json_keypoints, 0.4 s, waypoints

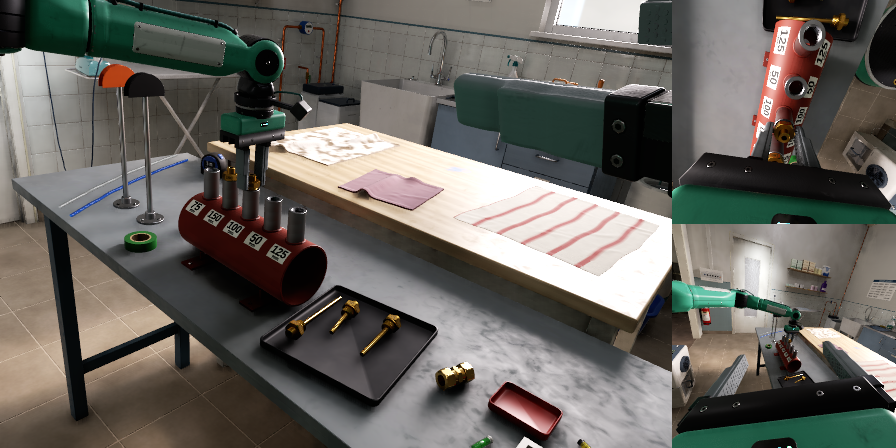R 480 -51 1282, 15 99 -7, 94 -12 33, 110. L 659 580 991, 0 0 -100, -96 -28 0, 30. Camera 247 -173 1291, 58 71 -40, 80 -60 11
{"right": {"points": [461.9, -169.4, 1290.3, 418.9, -43.4, 1260.2, 540.7, -58.7, 1303.1]}, "left": {"points": [659.5, 579.1, 1110.9, 635.0, 572.7, 991.0, 683.3, 586.6, 990.9]}}

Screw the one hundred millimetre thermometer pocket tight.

{"right": {"points": [462.4, -170.0, 1290.3, 419.3, -44.1, 1260.2, 541.1, -59.3, 1303.1]}, "left": {"points": [660.0, 578.1, 1111.9, 627.6, 579.1, 991.9, 692.8, 577.0, 992.0]}}
